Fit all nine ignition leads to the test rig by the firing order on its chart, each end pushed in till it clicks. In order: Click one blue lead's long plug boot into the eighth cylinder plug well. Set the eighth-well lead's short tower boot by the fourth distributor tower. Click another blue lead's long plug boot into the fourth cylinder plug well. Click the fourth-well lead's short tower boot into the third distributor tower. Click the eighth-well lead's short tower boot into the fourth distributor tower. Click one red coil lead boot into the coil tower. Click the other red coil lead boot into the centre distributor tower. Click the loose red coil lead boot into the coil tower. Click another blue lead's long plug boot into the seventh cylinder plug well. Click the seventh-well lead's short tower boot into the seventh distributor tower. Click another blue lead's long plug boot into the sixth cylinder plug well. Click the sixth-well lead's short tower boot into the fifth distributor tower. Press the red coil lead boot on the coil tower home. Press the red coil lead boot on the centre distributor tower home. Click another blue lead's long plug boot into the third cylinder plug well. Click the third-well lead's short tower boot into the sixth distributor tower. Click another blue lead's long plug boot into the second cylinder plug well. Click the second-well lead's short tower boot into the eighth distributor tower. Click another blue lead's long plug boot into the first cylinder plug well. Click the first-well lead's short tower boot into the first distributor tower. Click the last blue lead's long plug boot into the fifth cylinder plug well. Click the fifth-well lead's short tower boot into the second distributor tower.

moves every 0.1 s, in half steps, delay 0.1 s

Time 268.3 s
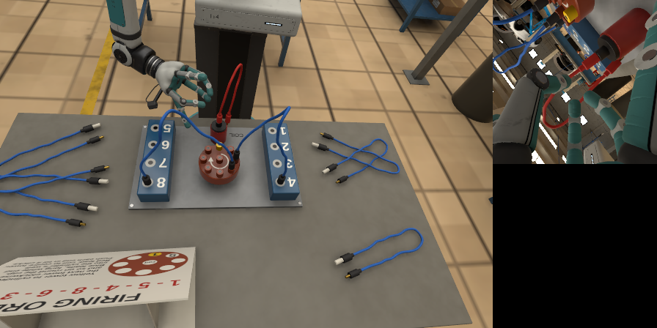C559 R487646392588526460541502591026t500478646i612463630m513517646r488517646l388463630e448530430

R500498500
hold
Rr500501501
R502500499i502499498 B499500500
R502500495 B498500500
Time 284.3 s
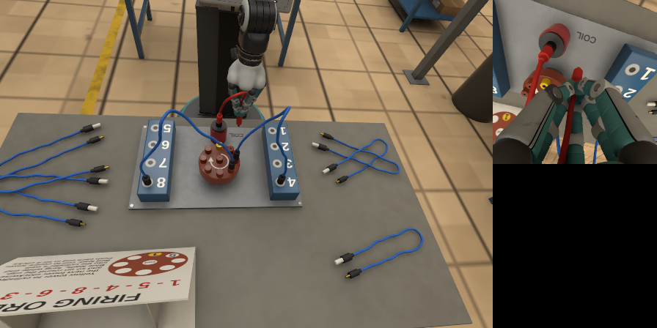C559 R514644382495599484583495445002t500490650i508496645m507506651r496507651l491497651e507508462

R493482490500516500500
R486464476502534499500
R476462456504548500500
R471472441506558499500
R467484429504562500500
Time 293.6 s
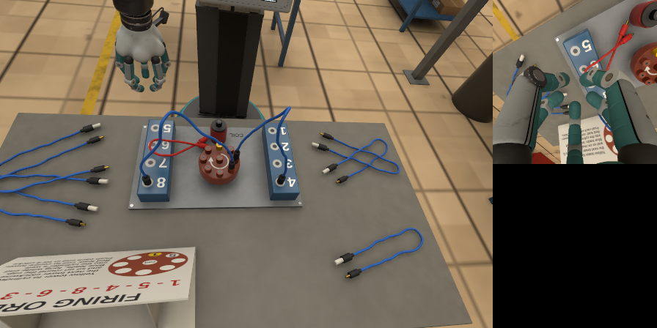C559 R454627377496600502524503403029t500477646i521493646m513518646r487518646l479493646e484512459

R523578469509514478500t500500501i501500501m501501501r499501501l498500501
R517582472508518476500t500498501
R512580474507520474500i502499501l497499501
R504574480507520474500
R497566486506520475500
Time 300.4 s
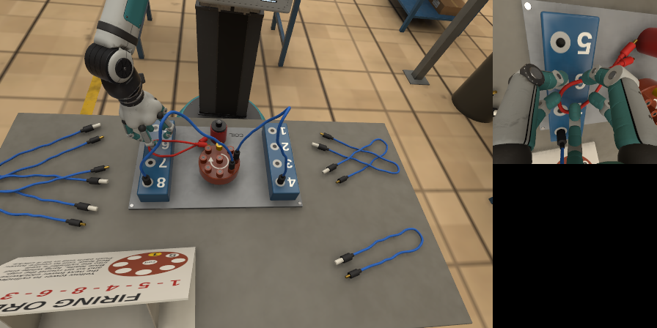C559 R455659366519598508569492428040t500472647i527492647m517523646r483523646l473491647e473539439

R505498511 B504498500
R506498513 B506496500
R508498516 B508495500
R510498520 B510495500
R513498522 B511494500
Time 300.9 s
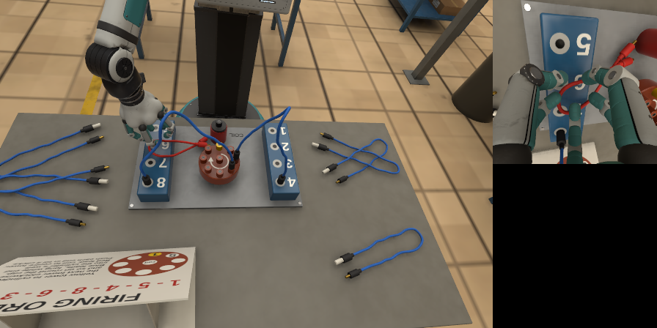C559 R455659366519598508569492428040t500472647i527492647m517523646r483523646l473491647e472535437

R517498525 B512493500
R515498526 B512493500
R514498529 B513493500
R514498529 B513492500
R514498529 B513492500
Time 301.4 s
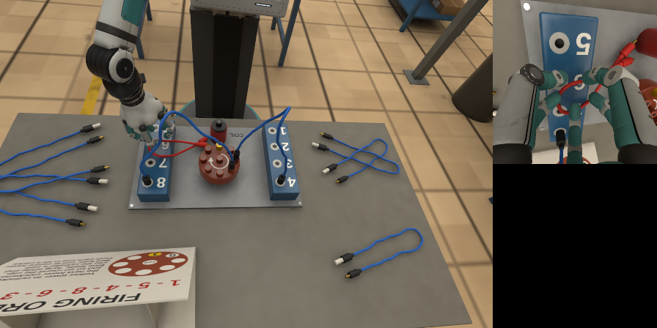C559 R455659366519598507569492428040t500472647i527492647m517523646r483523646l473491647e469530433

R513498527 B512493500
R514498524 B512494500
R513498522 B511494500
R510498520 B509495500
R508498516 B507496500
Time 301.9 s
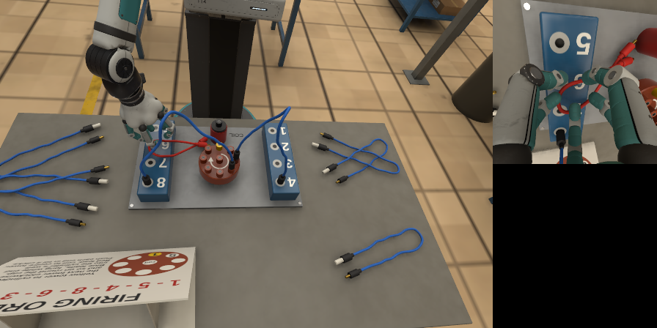C559 R455659366519598507569492428040t500472647i527492647m517523646r483523646l473491647e468527430

R506496513 B505497500
R504498509 B503498500
hold
hold
hold
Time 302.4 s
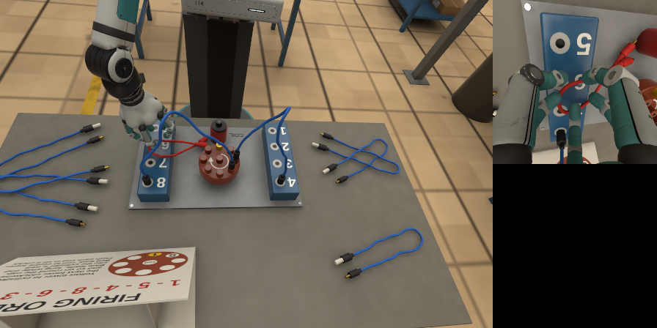C559 R455659366519598508569492428040t500472647i527492647m517523646r483523646l473491647e467525429

hold
hold
R494498501501486497500
R489496501505470496500
R484496499508460494500
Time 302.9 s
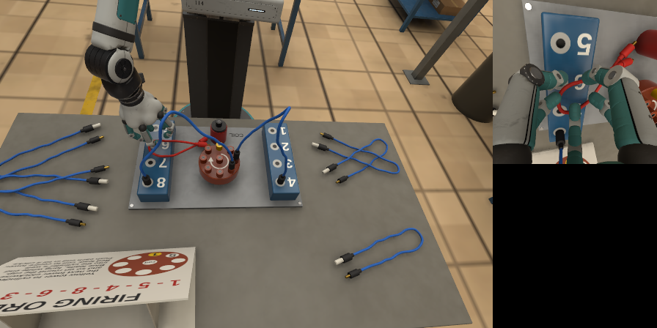C559 R455659366520597510574492433040t500472647i527492647m517523646r483523647l473491647e466527428

R482496500507456492500
R482498500509454491500
R482496500509454491500
R484496499509460491500
R487496500507466492500
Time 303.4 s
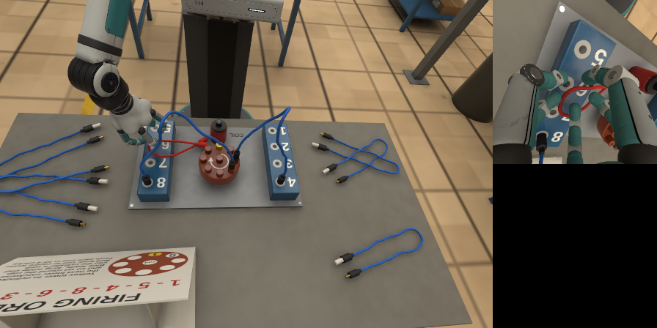C559 R450658366520594526594489469040t500472647i527492647m517523646r483523647l473491647e464535423

R494498501504480494500
R498498501
hold
hold
hold
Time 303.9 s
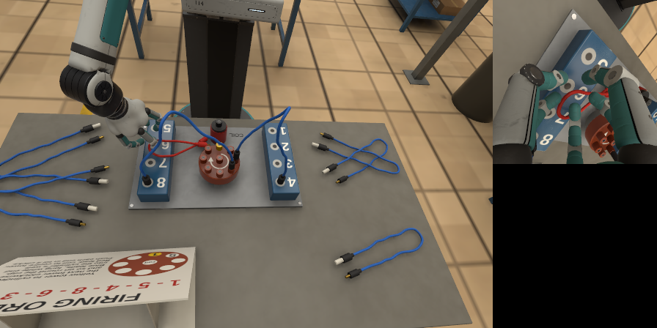C559 R448658366520593531597486480040t500472647i527492647m517523646r483523647l473491647e464537422

hold
hold
R500500500
hold
R501498502
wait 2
R504504489500500504500
R506512479501498506500
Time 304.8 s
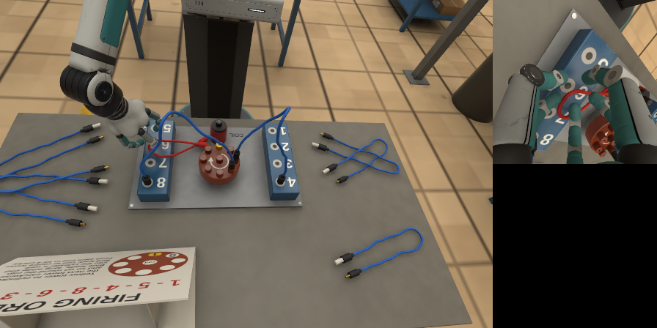C559 R449658366520593531597486480040t500472647i527492647m517523646r483523646l473491647e464537422

R508516485501498506500
R508518494
R509518500
R506516504
R504510503
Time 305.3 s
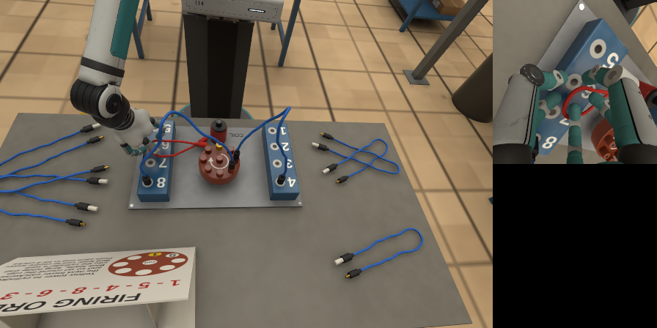C559 R451664362516594532598490481040t500472647i527492647m517523646r483523647l473491647e466541418

hold
hold
hold
Rt500503500i497501500m498498500r502497500l504501500
Rt500505500i495501500m497496500r503496500l505502500
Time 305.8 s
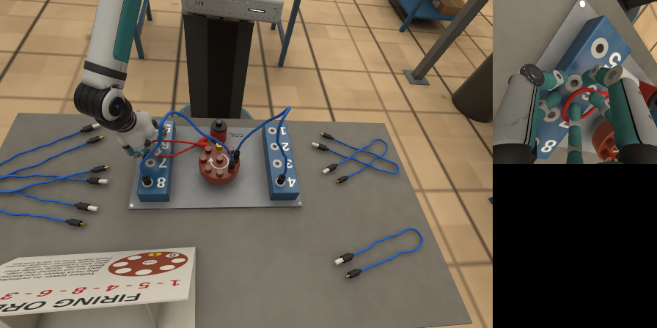C559 R451665362516594532598490480039t500472647i526492647m516523646r484522647l474491647e466542418

Rt500505500r503496500l505502500
Rt500505500i495501500m497496500r503496500l506502500
Rt500505500i495502500m497496500r503496500l506502500
Rt500505500i495502500m497496500r503496500l506502500
Rt500505500i495502500m497496500r503496500l506502499
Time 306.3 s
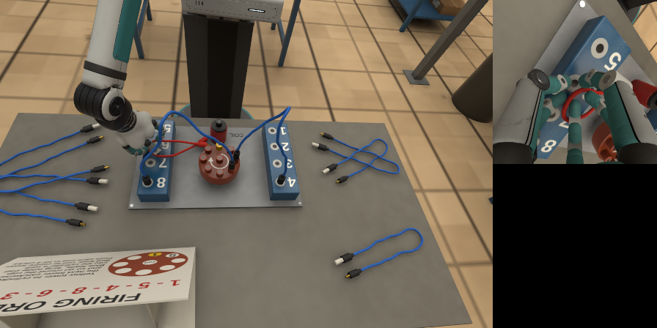C559 R451665362516594532598490480025t500480647i520493647m513517647r488517647l481494647e465542418

Rt500505500i495502500m497496500r503496500l506502499
Rt500505500i495502500m497496500r503496500l506502500
Rt500505500i494502500m497495500r503495500
Rt500505500i494502500m496495500r503495500l506502500
Rt500505500i493502499m496494499r504495499l507502499
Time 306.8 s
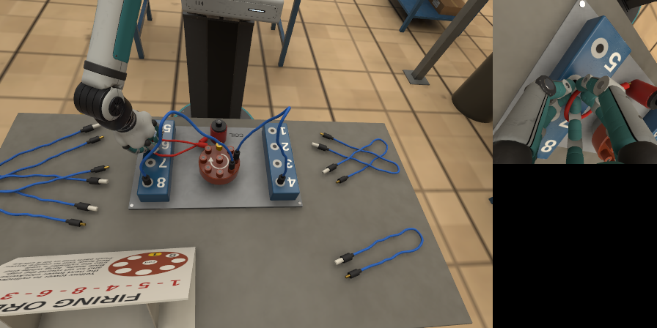C559 R451665362516594532598490480011t500488647i514496648m509512648r492511648l488496648e465542418

Rt500506500i491502499m495493499r504494499l509503501
Rt500506499i489503500m494492499r505493500l510504499
Rt500507499i488504499m494491500r505493501l506503497
Rt500509499i488504497m493490498r501497498l504502495
Rt500509499i493502497
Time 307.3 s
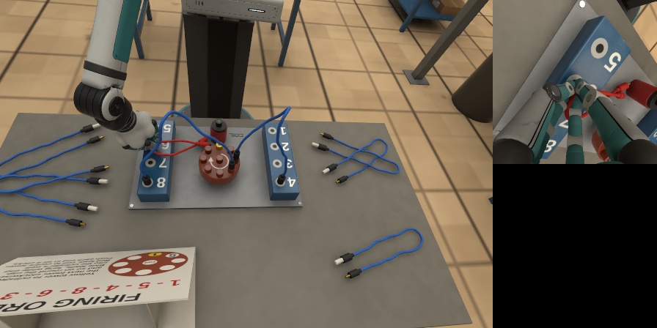C559 R451665362516594532598490480004t500491650i510497652m505509652r494509651l489495651e465542418

Rt500510494i487504494m493488494r508488494l515506494
Rt500513491i481505490m489483490r512481491l522507491
Rt500517489i477507487m486479487r515477488l527508488
R501490502l526510487
R501478502
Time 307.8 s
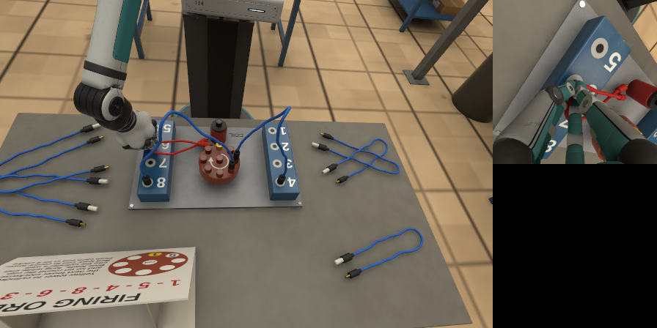C559 R451664362516594532598490480003t500490650i508498651m505507651r495509652l490495652e466541418

R503468505496504502500
R506462508491508509500r514479487
R512452510481516516500
R519442515470524521500
R520434519464528522500
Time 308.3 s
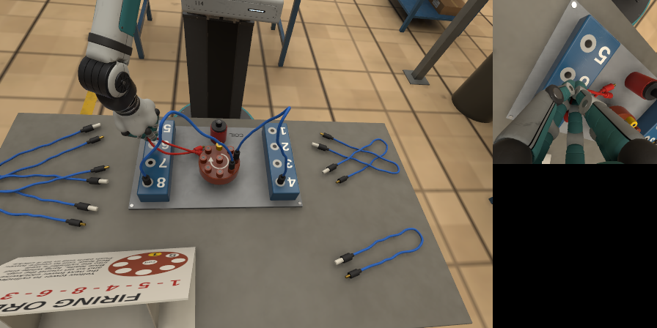C559 R453655363510597520596496472003t500490650i508498651m505507651r495509652l490494652e468531424

R523430520459532520500
R520430519455534518500
R514432515459534511500
R508440512469538504500
R502452504487544500500
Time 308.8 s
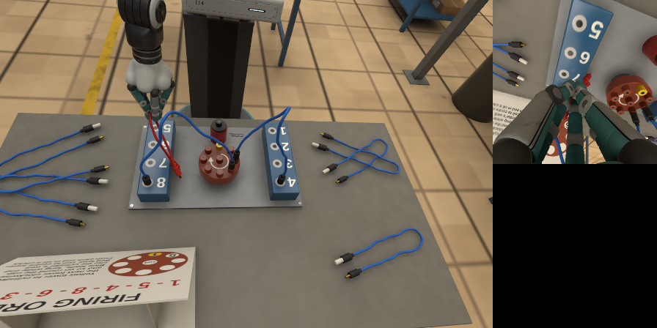C559 R458635367494598480581493441003t500490650i507497651m505507651r495508652l490495652e480504452

R498462501500546496500
R495466498505548493500
R493466499505550493500
R491466500505550496500
R491466500504548498500
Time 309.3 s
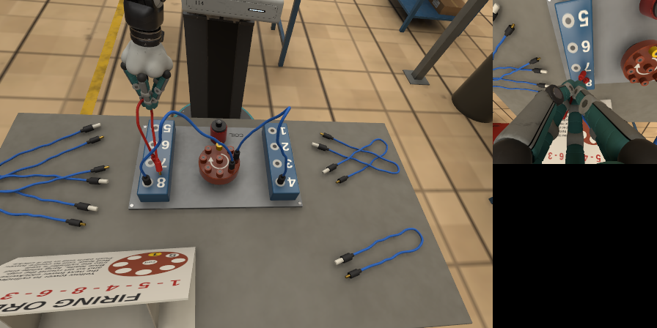C559 R456625367490598486545492411003t500490650i507497651m505507651r495508652l490495652e481502455

R492466497504548500500
R492466497504550500500
R490468498503550501500
R490470498501548502500
R493472499500542504500
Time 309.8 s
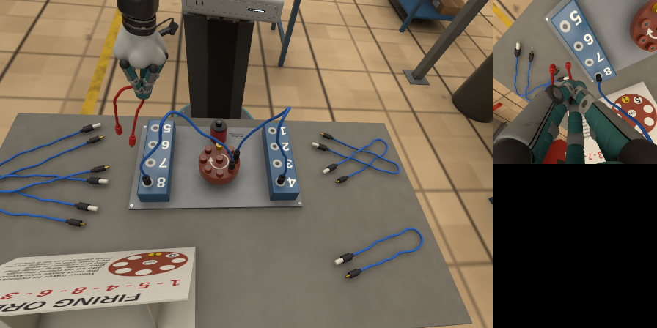C559 R454617366485599495500495400003t500490650i507497651m505507651r495508651l490495652e482502455

R494478501500532504500
R496488500501518502500
R498496501
hold
hold
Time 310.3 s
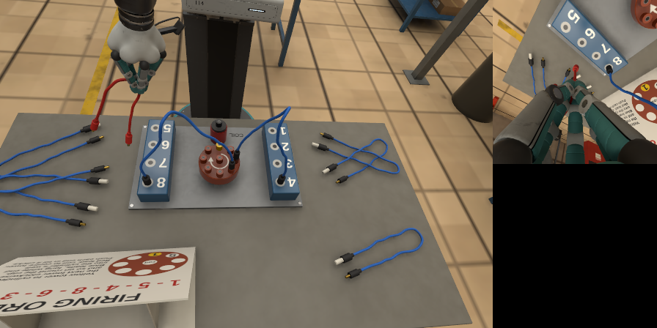C559 R453614365483598498485495401003t500490650i507497651m505507651r495508651l490495652e482502454

hold
hold
hold
hold
hold
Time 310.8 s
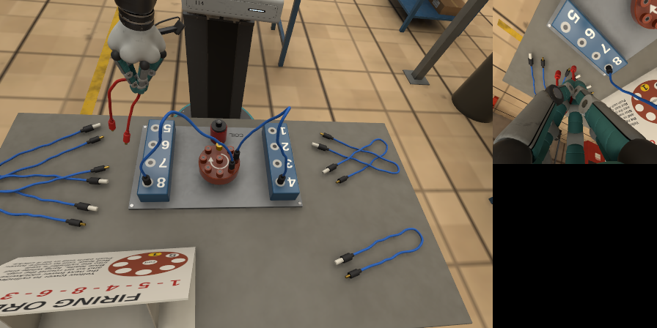C559 R453614365483598498485495401003t500490650i507497651m505507651r495508651l490495652e482502454

hold
hold
hold
hold
hold
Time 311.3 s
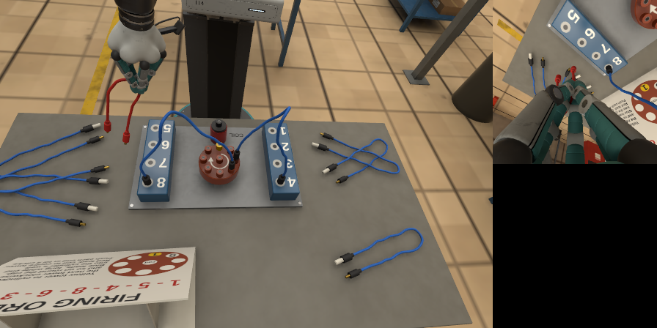C559 R453614365483598498485495401003t500490650i507497651m505507651r495508651l490495652e482502454

hold
hold
hold
hold
hold
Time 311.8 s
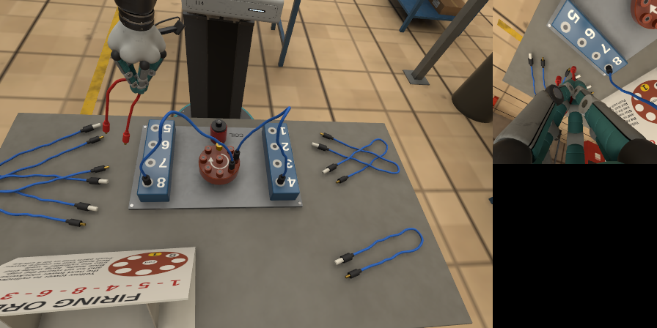C559 R453614365483598498485495401003t500490650i507497651m505507651r495508651l490495652e482502454

hold
R506498499502512495500
R515500495507524488500
R521502492511532486500
R522502491512536483500
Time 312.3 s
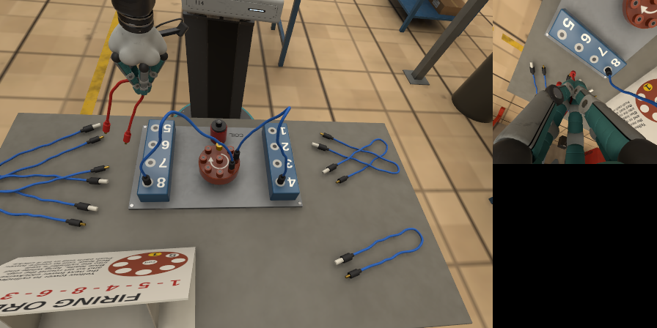C559 R456614364490599505470501405003t500490650i507497651m505507651r495508651l490495652e481505450

R521502492512536483500
R519504493510534484500
R515512495507526488500
R508516498505516493500
R503510501
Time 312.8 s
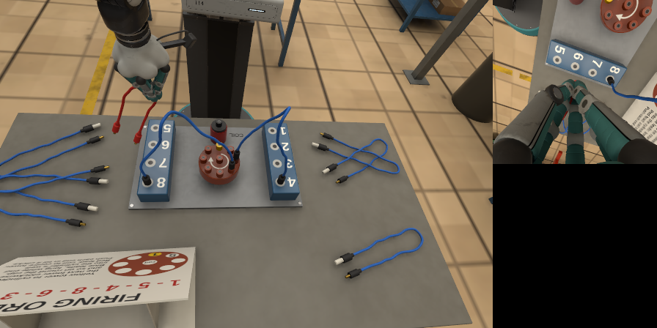C559 R462617362504599514446514417003t500490650i507497651m505507651r496508651l490495652e479509443

R501502502499502498500
R499498503499500498500
hold
hold
hold
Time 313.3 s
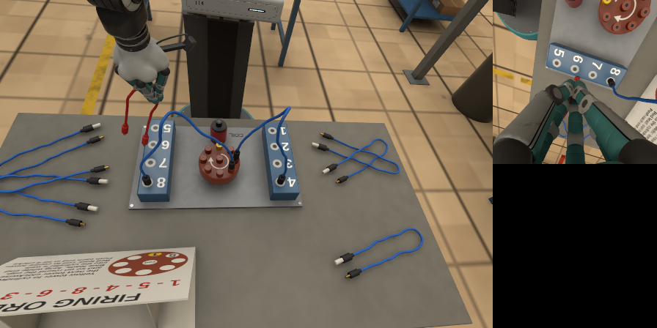C559 R462618362506599514446515417003t500490650i507497651m505507651r496508651l490495652e478510442

hold
hold
hold
hold
hold
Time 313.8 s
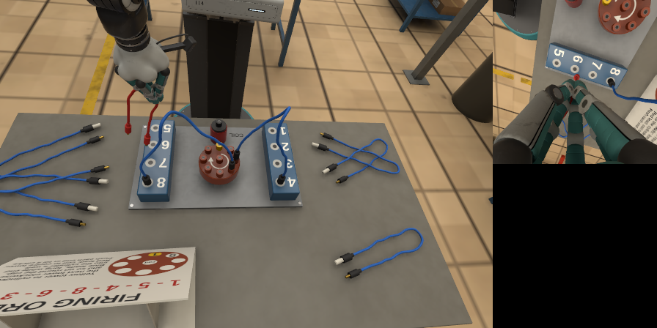C559 R462618362506599514446515417003t500490650i507497651m505507651r496508651l490495652e478510442

hold
hold
hold
hold
R503500505
R505504511
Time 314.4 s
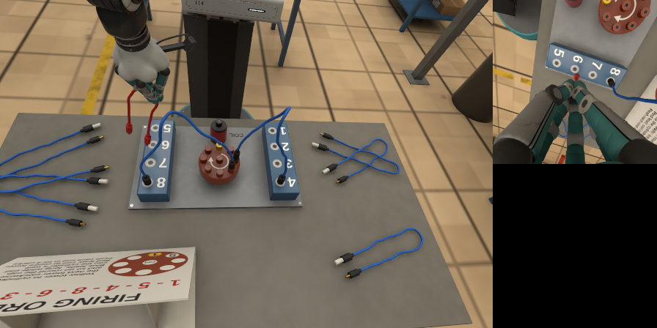C559 R462618362506599514446515417003t500490650i507497651m505507651r496508651l490495652e479510443

R506504513
R505502511
R507504510
R507504510
R505502511
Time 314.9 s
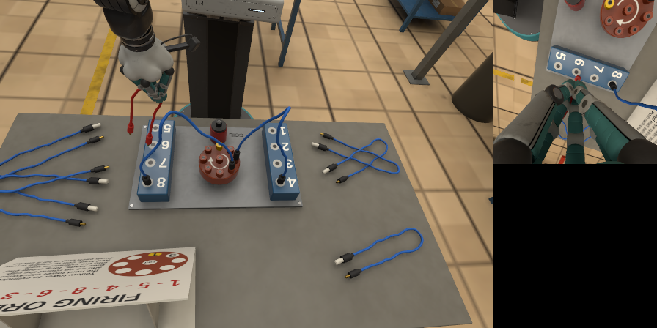C559 R464619365506599514446515417003t500490650i507497651m505507651r496508651l490495652e479509444

R505504511
R504506507
R499508503
R498508501
R498508501
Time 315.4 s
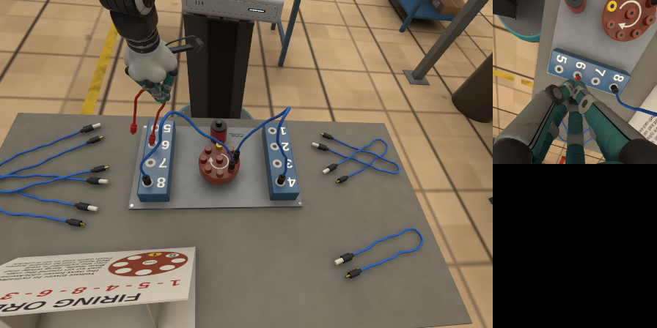C559 R465621366506599514446515417003t500490650i507497651m505507651r496508651l490495652e479509444

R498508501
R496508502
R496508502
R498508501
hold
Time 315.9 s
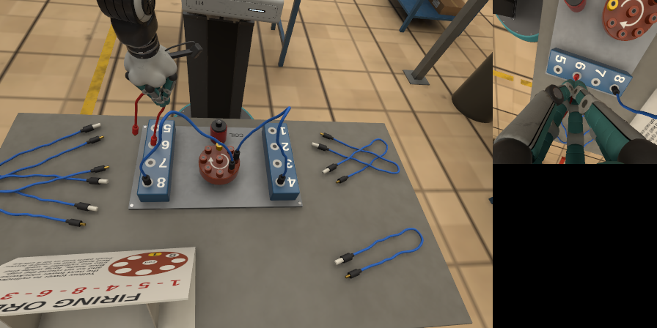C559 R464624366506599514446515417003t500490650i507497651m505507651r496508651l490495652e479510442

R499500503
hold
hold
hold
Rt500518490m486481488
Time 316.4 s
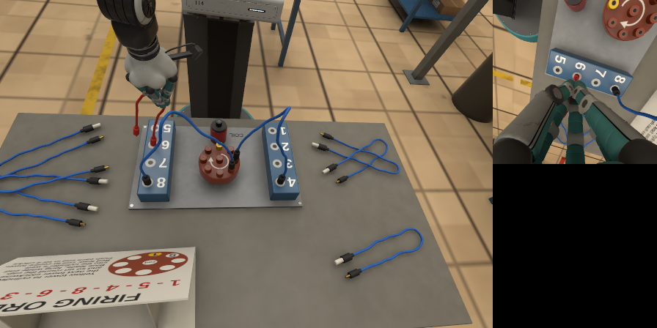C559 R464625366506599514446515417003t500490650i507497651m505507651r496508651l490495652e479510442

Rt500513492i484506491m490486491r509485491l519508490
Rt500502496i496502495m497497496r502496495l507504494
Rt500496497i507499498m502504496r497502495l496501497
Rt500496497i506500494m504507497r495504495l497501493
Rt500497498i507500495m502504496r495504495l496501493
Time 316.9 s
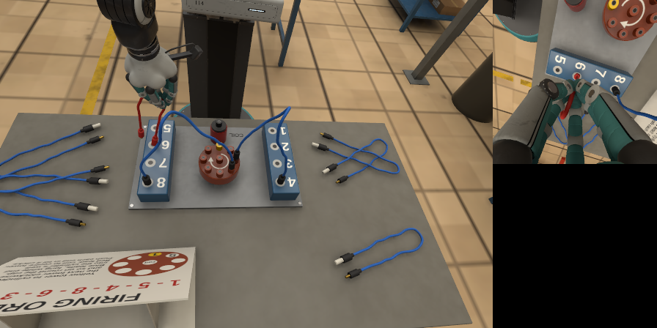C559 R464625366506599514446515417007t500487648i510496649m507509649r494510649l488495650e479510442

Ri504500497r497504497l497500494
Ri501500500r499501500l498500499
R498500501i499500501r501499501l500500502
R494512501499504507500
R489524501497508512500
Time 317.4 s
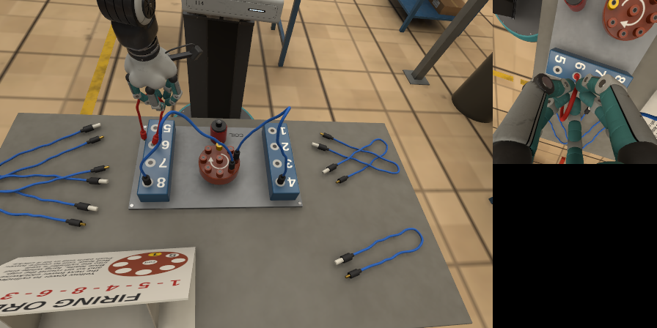C559 R464626366504599514445513418013t500486646i514496646m509512647r491512646l485496646e479510442

R487530502496508515500
R486530503496508515500
R486530503496508515500
R486530503497508517500
R487530502499508516500
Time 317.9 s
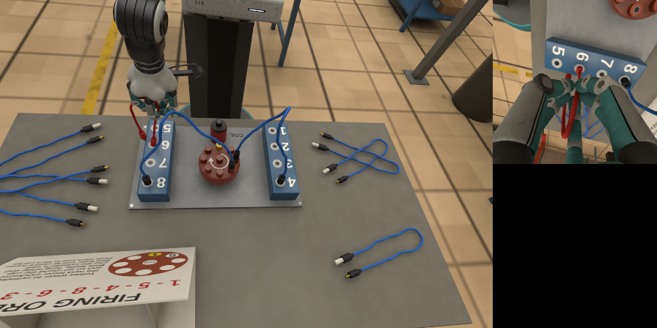C559 R460634366492599511438504422013t500486646i513496646m509512647r492511646l486496646e480511440

R487530500496510515500
R487530500496510515500
R487530502498508514500
R489530501497504508500
R490532503
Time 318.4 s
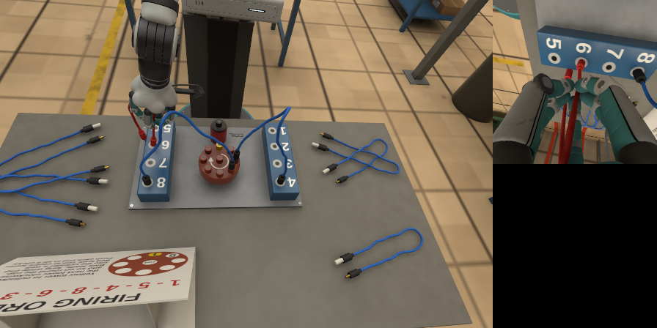C559 R456644365479597511432493427013t500486646i513496646m509512647r492511646l486496646e481516435

R490530503496500497500
R492530502
R492530502498500496500
R492530502498500496500
R492530502498500496500
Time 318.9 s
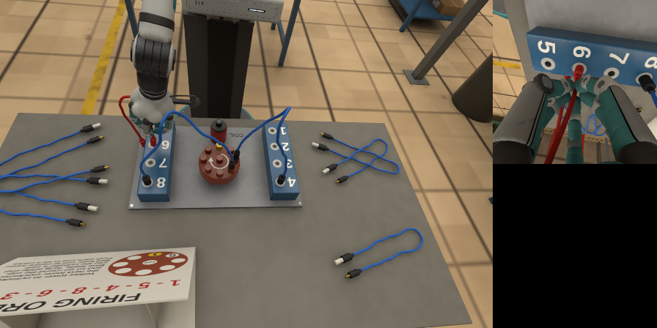C559 R454652365481598509431494427013t500486646i513496646m509512647r492511646l486496646e479519432

R492530502498500496500
R492530502498500496500
R492528502498500496500
R496516502
R499506503
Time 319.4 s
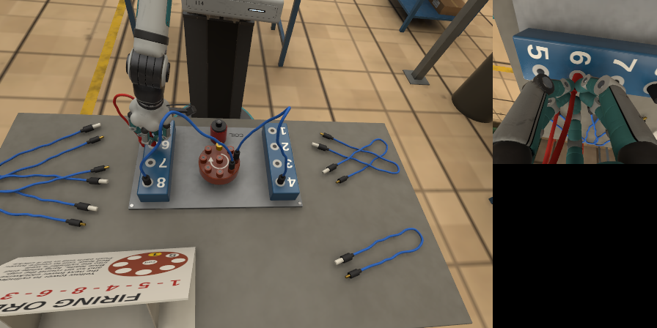C559 R453660365484598508431495428013t500486646i513496646m509512647r492511646l486496646e476523428

hold
hold
Rt500501500i499500500m499499500r501499500l501500500
Rt500504500i496501500m497496500r503496500l504501500
hold
Rt500504500i496501500m497496500r499501500l500499500
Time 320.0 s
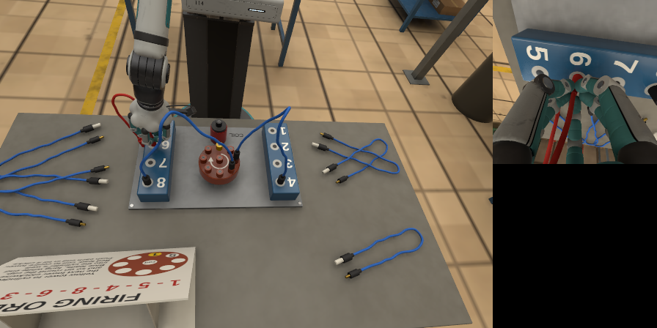C559 R453660365484598508431495428009t500488646i512496647m508510647r493510647l488496647e476523428

Rt500505500i495502500m496495500l499500500
Rt500500499i494502500m495493501
Ri492503502m497495501
Rt500499499i491503500m499498497
Ri491503498
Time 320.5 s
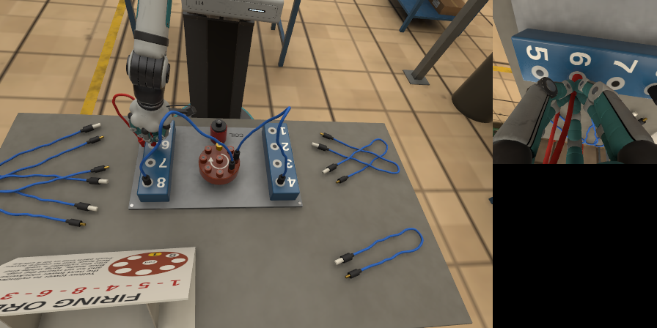C559 R453660365484598508431495427009t500487647i509497650m505509651r491512647l486496647e476523428

R499500503t500504498i492503494m495491495r503496497l506502497
R499498503t500506497i488504492m492488495r506493496l510503495
R499490503t500506497i489504492r505493496
R499480503m493488494r505494496l510503495
R499472503t500506497i487505492m493486492r505494495l511504494
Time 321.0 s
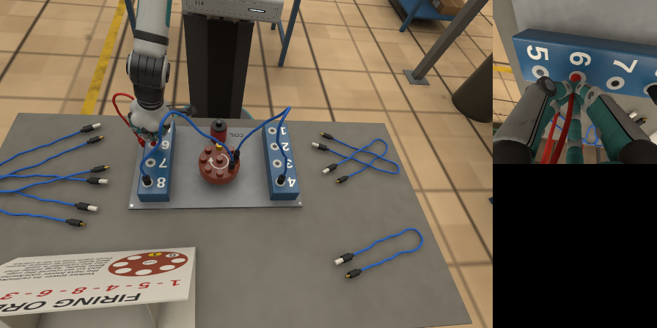C559 R453659365484598508431495427005t500489646i507497649m503508650r492510646l487495647e477522429

R499466503t500507496i486505491m492485491r506493494l512505493
R498458501t500508496i484505490m491484490r507492494l513505492
R498454501t500508496i483506490m491484490r507491494l514505492
R499452503t500508495i482506489m490483489r508490493l515506491
R499456503t500509495m489482489
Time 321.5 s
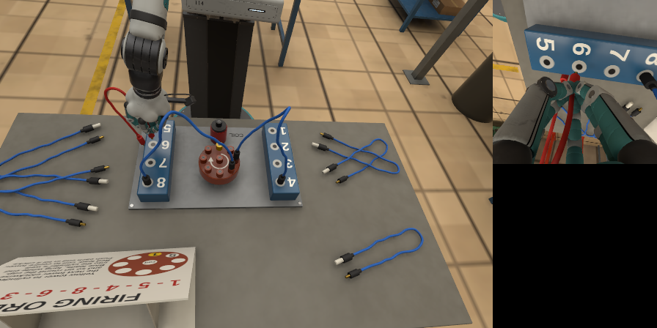C559 R453648365484598508431495428004t500490646i507497649m503507650r493509646l487495647e478517434

R501472502r508490492
hold
Rm489482488
R498500501
Ri481507489
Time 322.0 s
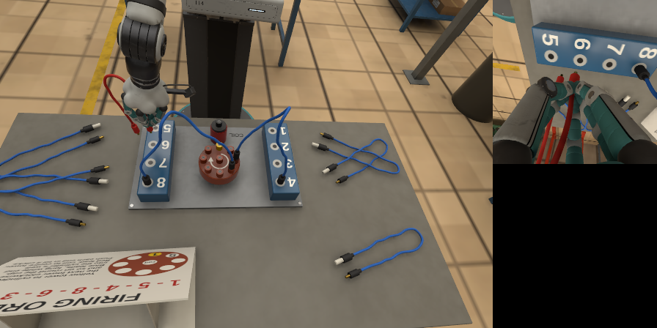C559 R453644365484598508431495428003t500490646i507497649m503507650r492509646l487495647e478515435

hold
hold
hold
hold
hold
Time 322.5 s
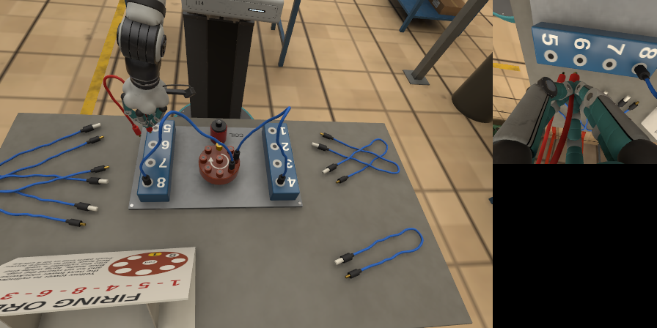C559 R453644365484598508431495428003t500490646i507497650m503507650r492509646l487495647e478515435

hold
hold
R522488496498508501500
R549480487497516499500
R568480480499520498500
R576484478499522498500
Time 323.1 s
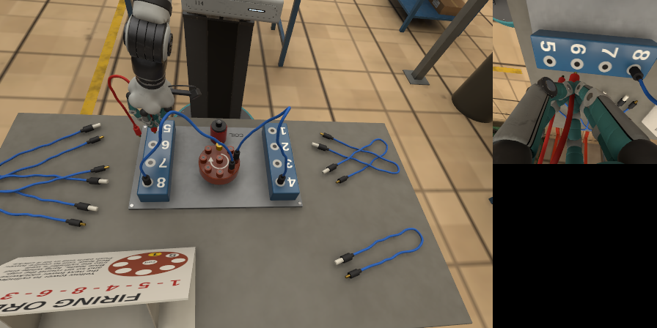C559 R460641363485599508426494433003t500490646i507497650m503507650r492509646l487495647e482515435

R579492479499522498500
R581498478499522498500
R581500478499524498500
R580500476499524498500
R578502477499522498500t500509495i480507488m488481488r509489492l516506490
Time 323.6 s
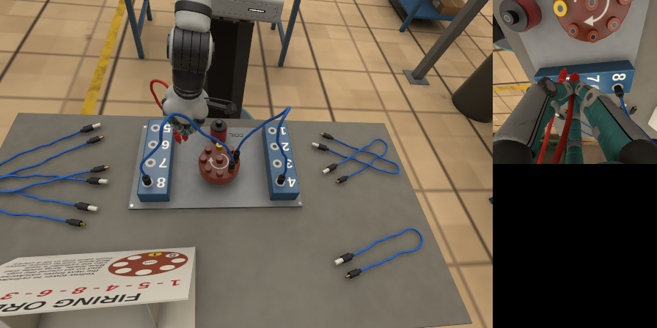C559 R482640356488599511413495451003t500490646i507497650m503507650r492509646l487495647e491518431

R576502478499522498500
R567506483498520496500
R551512486498516496500m488480487
R530520492499510498500
R511524499
